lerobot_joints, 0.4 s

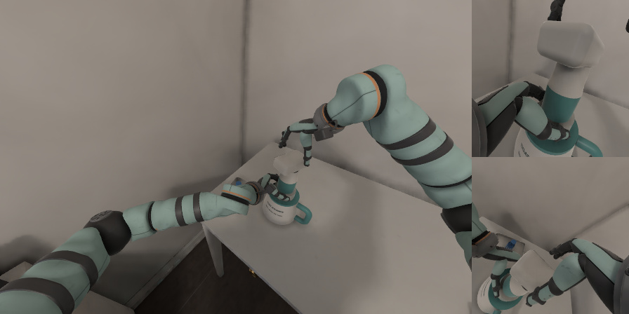R joints 77 56 -27 109 -147 114 173, 544 -159 264, 0 0 -100, 89 46 0, 80, tips 13 -7 104, 18 86 105, 4 85 105. L joints 72 26 -63 98 33 -49 133, 538 -158 120, 0 -87 -50, -100 1 0, 59, tips 13 -4 105, 17 -76 105, 4 -76 105. Torso joints 174. Base. Head 0 26. Camera 201 -1 521, 78 0 -62, 0 -100 0
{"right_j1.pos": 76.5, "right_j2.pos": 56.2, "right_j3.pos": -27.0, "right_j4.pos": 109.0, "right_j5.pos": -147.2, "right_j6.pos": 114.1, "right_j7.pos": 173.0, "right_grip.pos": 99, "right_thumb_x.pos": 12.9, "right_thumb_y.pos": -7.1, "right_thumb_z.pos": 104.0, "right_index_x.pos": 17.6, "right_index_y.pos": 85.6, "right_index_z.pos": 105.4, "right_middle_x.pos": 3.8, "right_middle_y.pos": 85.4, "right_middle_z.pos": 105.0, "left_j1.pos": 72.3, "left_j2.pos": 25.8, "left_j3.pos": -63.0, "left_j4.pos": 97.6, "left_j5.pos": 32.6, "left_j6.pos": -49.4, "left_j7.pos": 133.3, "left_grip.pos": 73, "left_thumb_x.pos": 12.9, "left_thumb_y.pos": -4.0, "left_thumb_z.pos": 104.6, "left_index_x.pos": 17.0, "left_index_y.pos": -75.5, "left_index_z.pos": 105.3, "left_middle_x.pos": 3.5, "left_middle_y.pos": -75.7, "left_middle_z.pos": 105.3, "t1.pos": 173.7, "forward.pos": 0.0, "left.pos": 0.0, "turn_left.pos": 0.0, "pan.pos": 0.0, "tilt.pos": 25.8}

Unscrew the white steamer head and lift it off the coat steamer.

{"right_j1.pos": 73.1, "right_j2.pos": 55.1, "right_j3.pos": -25.7, "right_j4.pos": 110.5, "right_j5.pos": -149.4, "right_j6.pos": 113.8, "right_j7.pos": 172.8, "right_grip.pos": 67, "right_thumb_x.pos": 12.9, "right_thumb_y.pos": 8.8, "right_thumb_z.pos": 104.2, "right_index_x.pos": 17.6, "right_index_y.pos": 74.8, "right_index_z.pos": 105.1, "right_middle_x.pos": 3.8, "right_middle_y.pos": 70.6, "right_middle_z.pos": 105.0, "left_j1.pos": 72.5, "left_j2.pos": 25.9, "left_j3.pos": -63.0, "left_j4.pos": 97.5, "left_j5.pos": 32.9, "left_j6.pos": -49.4, "left_j7.pos": 133.3, "left_grip.pos": 55, "left_thumb_x.pos": 18.2, "left_thumb_y.pos": -50.3, "left_thumb_z.pos": 91.6, "left_index_x.pos": 16.2, "left_index_y.pos": -43.7, "left_index_z.pos": 100.2, "left_middle_x.pos": 3.3, "left_middle_y.pos": -59.2, "left_middle_z.pos": 102.2, "t1.pos": 173.4, "forward.pos": 0.0, "left.pos": 0.0, "turn_left.pos": 0.0, "pan.pos": 0.0, "tilt.pos": 25.8}
